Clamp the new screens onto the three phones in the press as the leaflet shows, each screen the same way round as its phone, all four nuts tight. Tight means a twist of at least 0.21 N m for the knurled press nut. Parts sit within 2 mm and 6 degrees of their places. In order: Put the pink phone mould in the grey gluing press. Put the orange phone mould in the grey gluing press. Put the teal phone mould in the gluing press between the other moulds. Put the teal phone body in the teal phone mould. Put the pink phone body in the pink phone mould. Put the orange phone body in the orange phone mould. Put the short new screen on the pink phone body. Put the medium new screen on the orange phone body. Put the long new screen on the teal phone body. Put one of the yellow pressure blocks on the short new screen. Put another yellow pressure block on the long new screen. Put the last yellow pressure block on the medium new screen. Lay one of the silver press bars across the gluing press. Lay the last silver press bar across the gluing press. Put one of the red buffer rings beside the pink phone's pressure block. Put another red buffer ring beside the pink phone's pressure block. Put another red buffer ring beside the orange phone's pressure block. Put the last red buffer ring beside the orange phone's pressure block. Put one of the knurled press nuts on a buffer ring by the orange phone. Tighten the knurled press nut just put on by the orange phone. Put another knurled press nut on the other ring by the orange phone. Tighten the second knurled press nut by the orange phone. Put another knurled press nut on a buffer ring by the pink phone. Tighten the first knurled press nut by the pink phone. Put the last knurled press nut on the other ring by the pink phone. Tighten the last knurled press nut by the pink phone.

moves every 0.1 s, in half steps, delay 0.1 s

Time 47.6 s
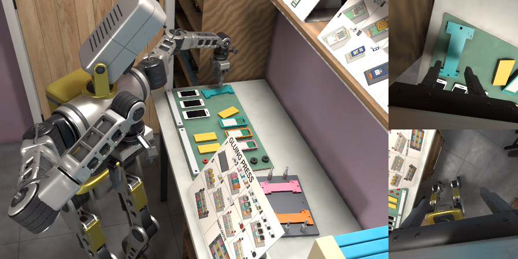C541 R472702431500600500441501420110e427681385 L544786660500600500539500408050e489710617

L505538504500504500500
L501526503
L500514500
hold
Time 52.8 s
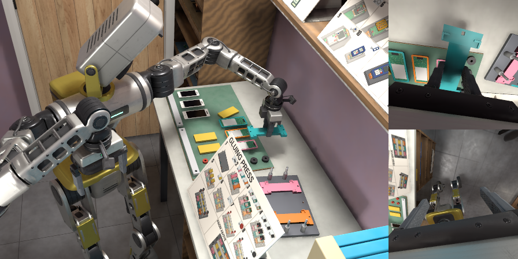C541 R452702424501600500423501436110e398681390 L589777560500600500514500401037e527705592

R502500502 L500500504
hold
hold
R500500498
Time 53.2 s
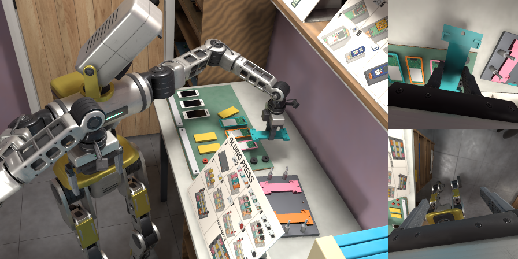C541 R451702424500600500422500438110e396681390 L590777558500600500512500401037e529705591

hold
hold
L500500496
L504500474
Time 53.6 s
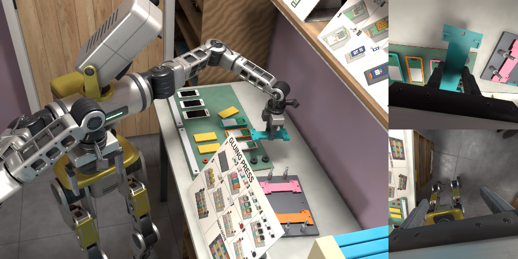C541 R451702423500600500422500438110e396681390 L590777558500600500512500401037e529705591

L507500446
L513498417
L514498397
L517500381
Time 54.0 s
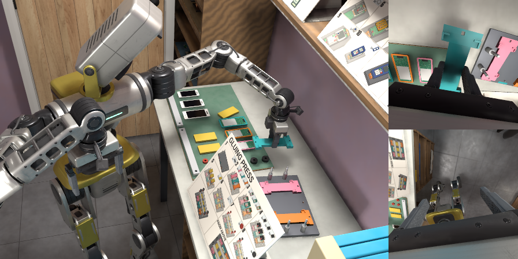C541 R451702424500600500422500438110e396681390 L592777544500600500512500401037e534704586

L518500373500502500500
L518500369
L520502371
L520506371e551490393
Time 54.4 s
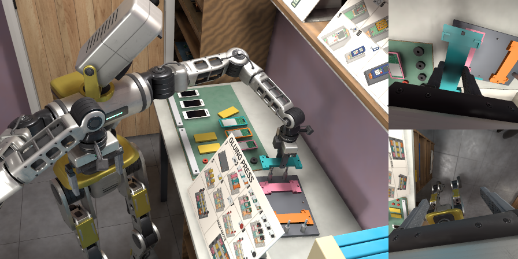C541 R451702423500600500422500438110e396681390 L596778517499600501511501401037e548701569

L519514377e541494388
L514536405500500498500e526506405
L508560440e514524429
L506570474e507528452
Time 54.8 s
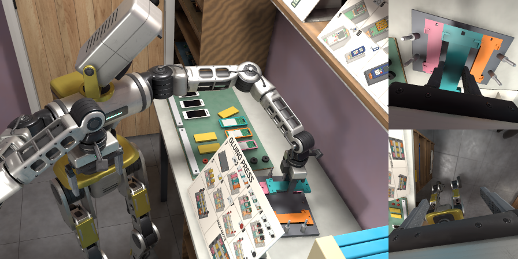C541 R451703423500600500422501438110e396681390 L600784494500600501511501401037e556701546

L502568494
L500554502
L500538502
L500518500
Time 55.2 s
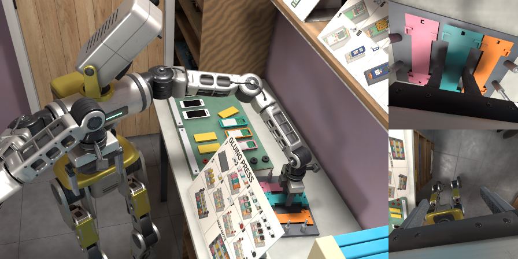C541 R451702423500600500422500438110e396681390 L600797492500600501511501401037e557707538

L500506500
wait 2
L500500500
L500502500
L500504500
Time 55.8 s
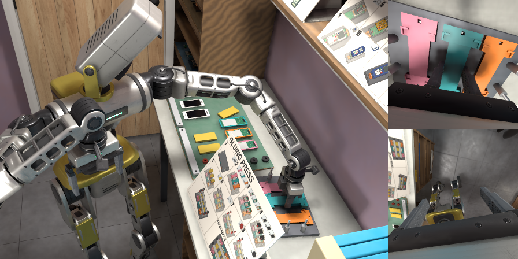C541 R451702423500600500422500438110e396681390 L600798492500600501511501401037e557708537

L500506500
L500506500
L500506500
L500506500
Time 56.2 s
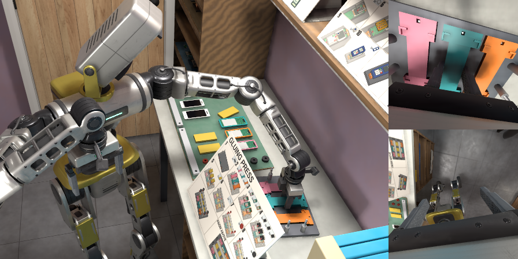C541 R451702423500600500422501438110e396681390 L600800492500600501511501401037e557709537

L500506500
hold
L500500500
hold
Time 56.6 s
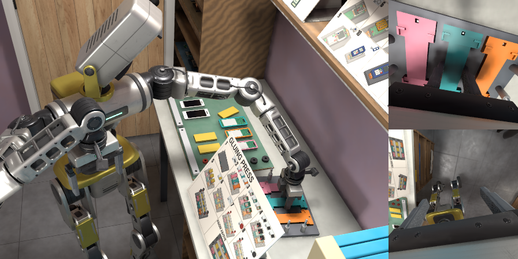C541 R451702423500600500422501438110e396681390 L600801492500600501511501401037e557709536

hold
L500500500500500500510
L500500500500500500506
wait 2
L500490500
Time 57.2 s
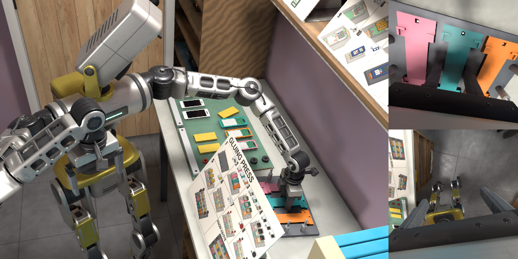C541 R451702423500600500422501438110e396681390 L600801492500600501511500401043e557709536

L500470500
L500444500
L500420500
L498402508500500500521
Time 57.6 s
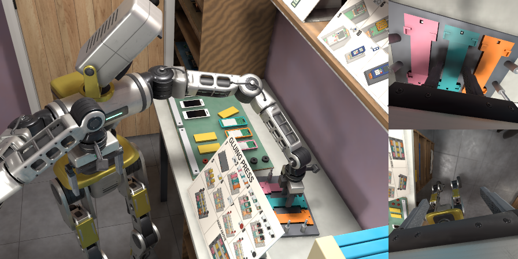C541 R451702423500600500422500438110e396681390 L600795492500600500511500401043e557706539

L493390524
L483398549500498502500
L473420581500496502500
L466446606
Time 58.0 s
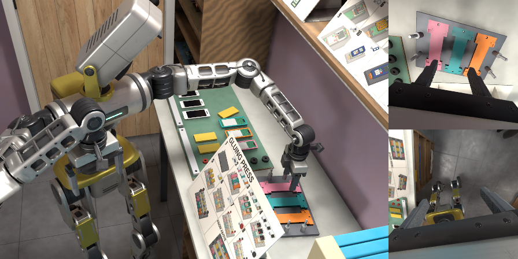C541 R451702423500600500422501438110e396681390 L598772497500600500511500401064e555698552

L461466618502496502500
L459482622502496502500
L458494624500496500500
L458500626e418538589
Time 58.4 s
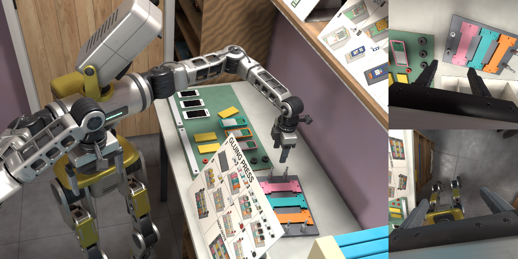C541 R451702423500600500422501438110e396681390 L590764521500600500514500401064e544701575

L458500626502496502500e415540577
L459502622e414534565
L459502622500496502500e410528557
L458502624e409522549
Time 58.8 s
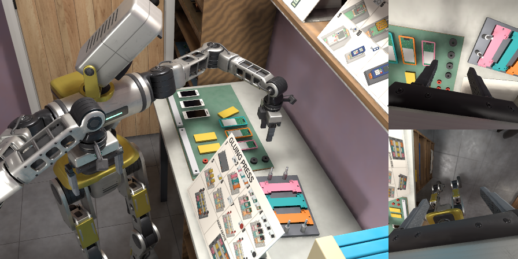C541 R451702423500600500422501438110e396681390 L582763547500600500517500401064e525709593

L458502624502498500500e409516541
L458506624502496500500e416510531
L459514622e422508523
L461530618500496500500e433508516
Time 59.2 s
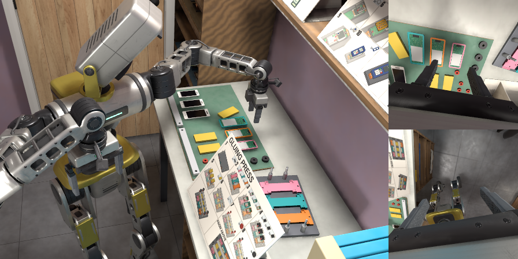C541 R451702423500600500422501438110e396681390 L572764574500600500519500402064e506713602

L465548610e441510510
L470564592502496500500e460516504
L478578567502496500500e474524498
L485580543500496500500e486520497
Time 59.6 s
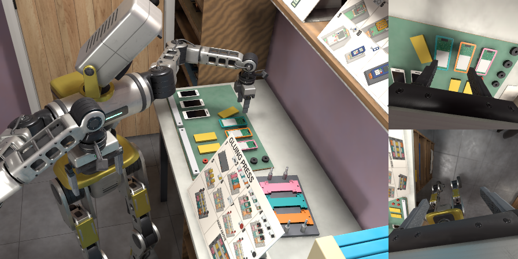C541 R451702423500600500422501438110e396681390 L565774597500600500522500402064e493715604

L493574524e500508498
L497560510500498500500e508500498
L500544502e508492500
L500528500502498498500e510494501
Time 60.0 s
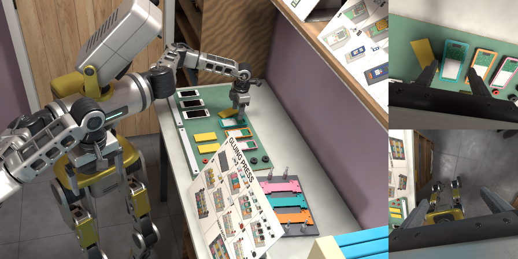C541 R451702423500600500422501438110e396680390 L562789604499600500524500403064e493718603

L500512500e506496500
hold
hold
L494510498
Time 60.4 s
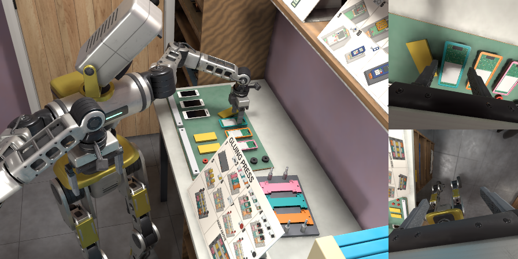C541 R451702423500600500422501438110e396680390 L563793604500600501524501403064e494717604

L490522495498500500500e498494502
L492530496e504488502
L496530500
L498524500
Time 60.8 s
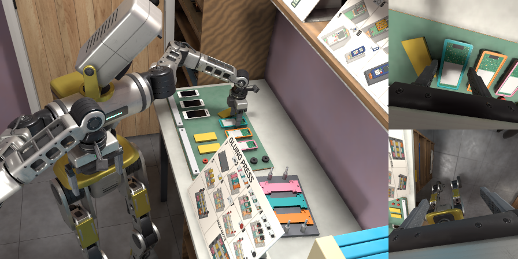C541 R451702423500600500422501438110e396681390 L561797603500600500524500403064e494716604

L500516500
L500508500
hold
hold
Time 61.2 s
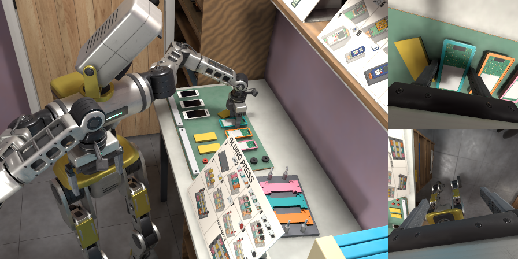C541 R451702423500600500422501438110e396681390 L561801603500600500524500403064e495717603

L500500500500500500484
hold
hold
hold
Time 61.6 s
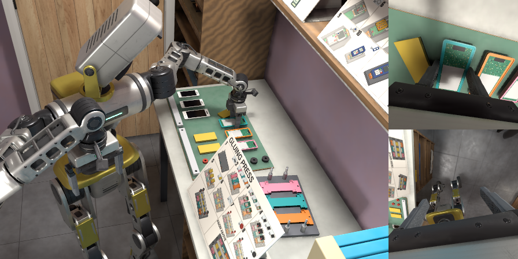C541 R451702423500600500422500438110e396681390 L561801603500600500524500403056e495717603

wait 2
L500478500
L500456498
L503434488
L510420475500502500500e496470506
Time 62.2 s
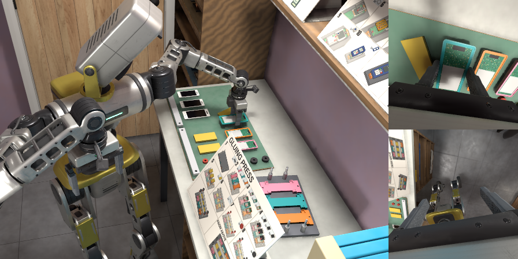C541 R451702424500600500422500438110e396681390 L561795603500600500524500403056e494714604

L521424443500504500500e514480501
L532440410500504502500e534486496
L541460388500504502500e559490490
L545476381500504500500e569494484
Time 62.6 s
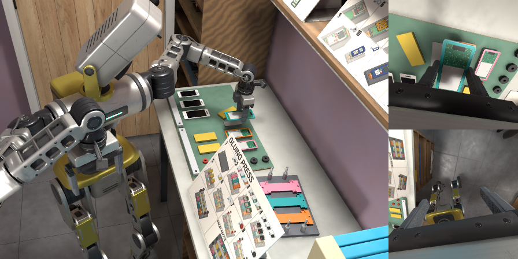C541 R451702424500600500422500438110e396681390 L566780588500600500522500402056e496709604

L545488379500504500500e578500477
L543494378498504500500e584498469
L543498378498504500500e587494461
L543498378500504500500e593490450
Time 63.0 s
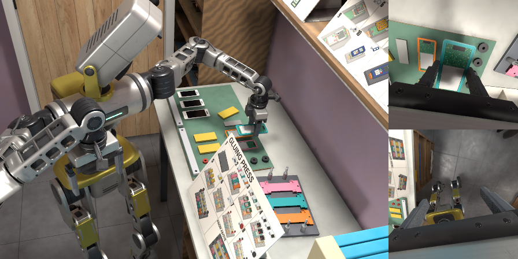C541 R451702423500600500422500438110e396681390 L576778562500600500519500402056e513708600

L545498379500504500500e594486440
L545500379498504500500e592482429
L545498379498504498500
L543500378500506498500
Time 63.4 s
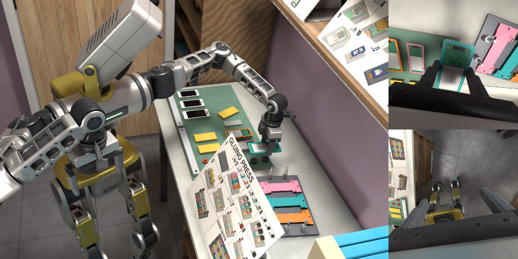C541 R451703423500600500422500438110e396681390 L586778536499600500516500401056e533705587

L543500378
L543502378500504500500
L543506380498504500500e555482381
L543512384498504500500e543486378
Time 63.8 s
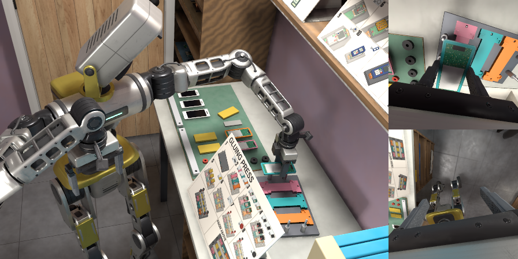C541 R451702423500600500422500438110e396681390 L595778509499600500513500401056e550700565

L534530408500504498500e530504396
L522552439500504498500e515522421
L512564473
L504564492
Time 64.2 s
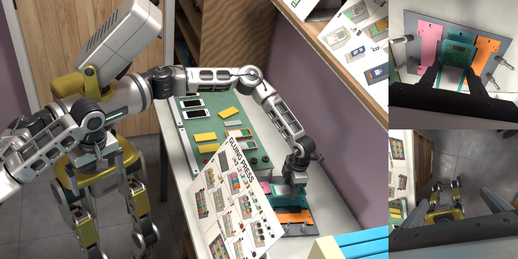C541 R451702423500600500422500438110e396681390 L601787492500600500511500401056e557701542

L502552502
L500538502
L500520502
hold
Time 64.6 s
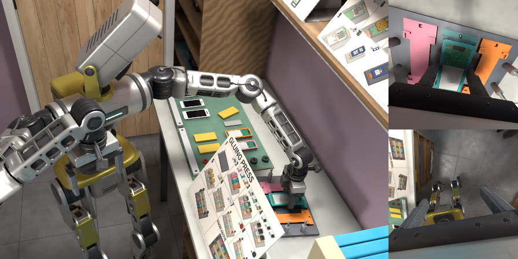C541 R451702423500600500422500438110e396681390 L602797492500600500510500401056e557706537

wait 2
L500500500
L500502500
L500504500
L500506500
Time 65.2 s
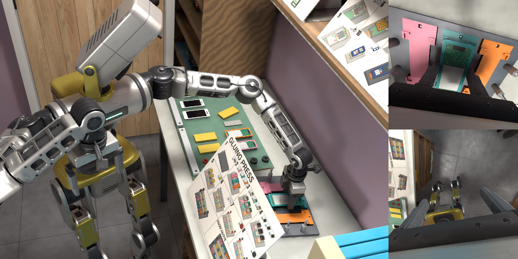C541 R451702423500600500422500438110e396681390 L602798492500600500510500401056e557707536

L500508500
L500508500
hold
hold
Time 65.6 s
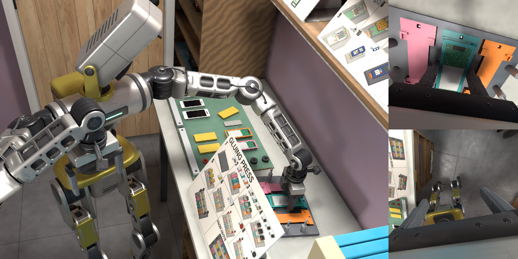C541 R451702423500600500422500438110e396681390 L602799492500600500510500401056e557708536

hold
L500500500498500500510
L500500500498500500505
hold
hold
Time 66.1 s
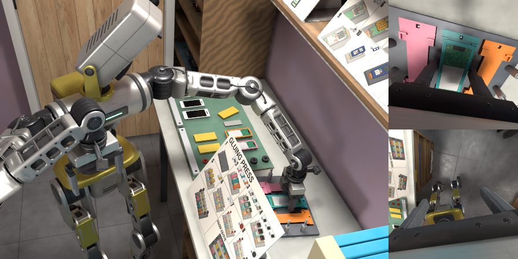C541 R451702423500600500422500438110e396681390 L602799492500600499510499401061e557708536

L500488500
L500468500
L500444500
L500422502
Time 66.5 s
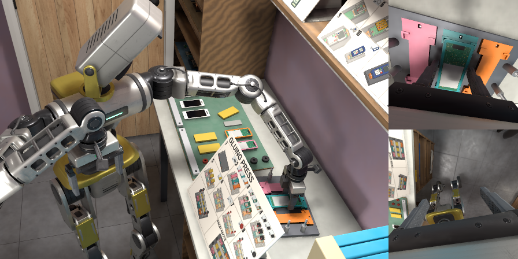C541 R451702423500600500422500438110e396681390 L602796492500600499510499401061e557706537

L495406512
L486396531502496502500
L472406558
L461432586500496500500
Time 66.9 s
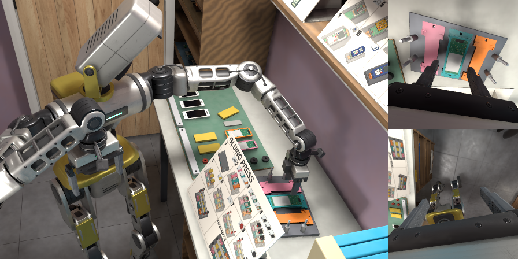C541 R451702423500600500422501438110e396681390 L601777495500600499512499401061e556698547

L453458607500494500500
L449476617
L447488619502496502500
L445498619502496502500e420544595
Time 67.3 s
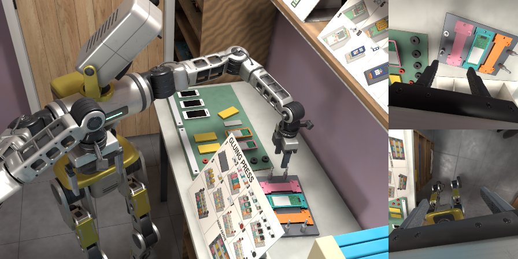C541 R451702424500600500422501438110e396681390 L591766516501600499515499401061e546700572

L447506619502494502500e411552587
L447514617e405546576
L447526615500496502500e404534564
L449540611502496500500e407524552
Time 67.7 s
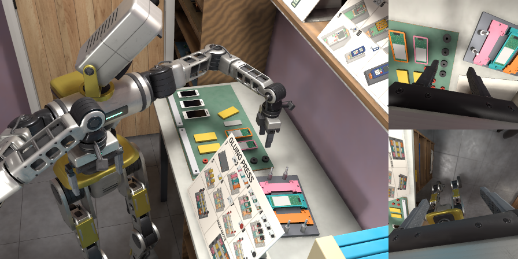C541 R451702424500600500422501438110e396681390 L580766541500600499518499402061e527710591

L458556596502494500500e420520537
L467572574e443514523
L479576547500496500500e467512510
L488572527500494500500e486510503
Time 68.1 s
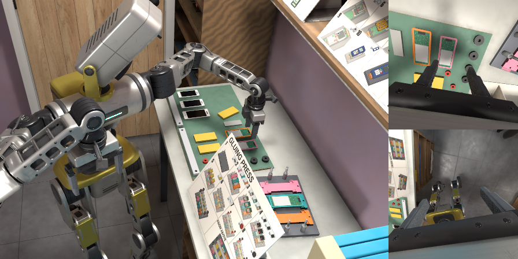C541 R451702424500600500422501438110e396681390 L570778561500600500521500402061e510715600

L495560512e500510498
L498544504e506506496
L500528500502498500500e506506496
hold
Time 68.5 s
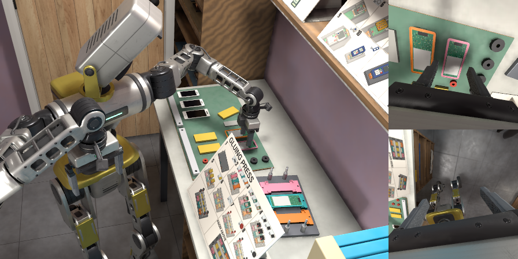C541 R451702423500600500422501438110e396681390 L569791565500600500524500403061e508717600

hold
hold
hold
L500512500
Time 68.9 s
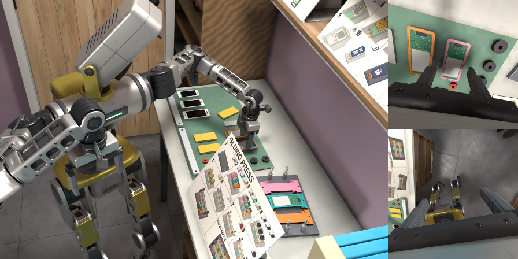C541 R451702423500600500422501438110e396681390 L569793565500600500525500403061e509717600

L500526498
L500532498
L500530500
L500524500
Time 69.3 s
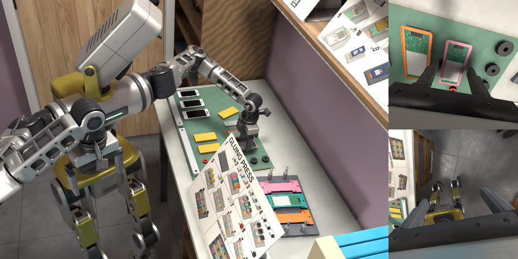C541 R451702423500600500422501438110e396681390 L569798565500600500525501403061e510717599

L500516500
L500508500
hold
hold
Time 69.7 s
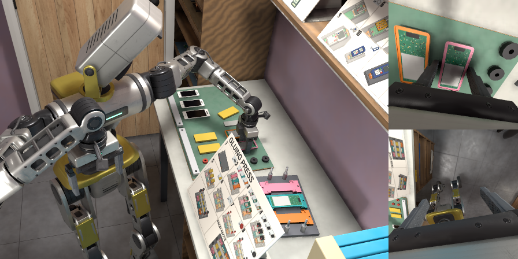C541 R451702423500600500422501438110e396681390 L569801565500600500525500403061e512718598

L500500500498500500479
hold
L500500500500500500500
hold
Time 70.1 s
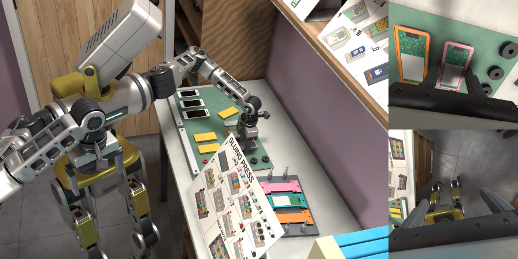C541 R451702423500600500422501438110e396681390 L569801565500600499525499403049e511718598

hold
hold
L500480500e490502503
L500456498e488496505
L505432490500502500500e490488507
